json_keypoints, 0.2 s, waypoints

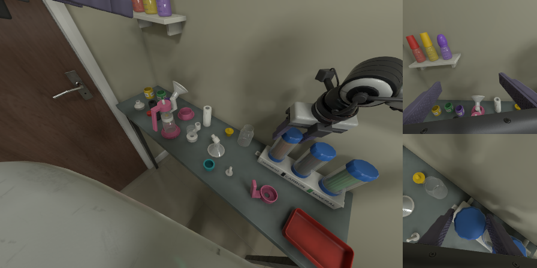R 533 -121 154, 34 7 -94, 20 -98 0, 71. L 379 345 484, 96 -5 -29, -7 -100 -6, 128. Base. Camera 142 32 507, 61 27 -75, 40 -92 0
{"right": {"points": [493.2, -129.3, 266.7, 524.4, -76.7, 153.9, 542.5, -166.0, 154.0]}, "left": {"points": [264.3, 350.6, 518.5, 373.8, 271.0, 479.3, 384.2, 418.3, 488.1]}, "base": [0.0, 0.0, 0.000]}

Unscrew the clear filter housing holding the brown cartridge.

{"right": {"points": [494.2, -113.6, 266.7, 545.9, -80.9, 153.9, 521.5, -168.7, 154.0]}, "left": {"points": [264.4, 350.7, 518.4, 373.9, 270.9, 479.1, 384.3, 418.3, 487.9]}, "base": [-0.1, 0.0, 0.000]}
